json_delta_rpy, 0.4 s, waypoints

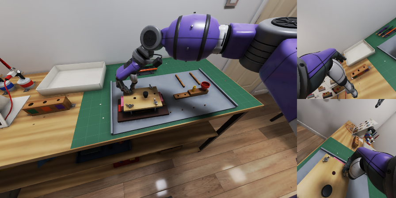R 523 -19 102, 0 0 -100, 9 100 0, 0, tips 11 38 124, 20 44 121, 5 60 125, -13 62 124. L 476 352 329, 0 0 -100, -100 0 0, 96, tips 15 12 123, 21 -106 124, 4 -106 125, -13 -107 122. Base. Head -14 48. Camera 176 -20 420, 65 -16 -74, -24 -97 0

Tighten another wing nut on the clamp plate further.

{"right": {"position": {"x": 3.1, "y": 2.0, "z": -0.3}, "rotation": {"roll": 0.0, "pitch": 0.1, "yaw": -4.6}, "thumb": {"thumb_x": 13.0, "thumb_y": 33.9, "thumb_z": -16.9}, "index": {"index_x": -0.9, "index_y": -7.0, "index_z": -3.0}, "middle": {"middle_x": -0.2, "middle_y": -8.5, "middle_z": -3.2}, "ring": {"ring_x": 1.2, "ring_y": -13.9, "ring_z": -6.0}}, "left": {"position": {"x": 1.1, "y": 0.9, "z": -0.9}, "rotation": {"roll": 0.0, "pitch": 0.1, "yaw": 0.0}}, "base": {"forward": 0.1, "left": -0.1, "turn_left": 0.0}}
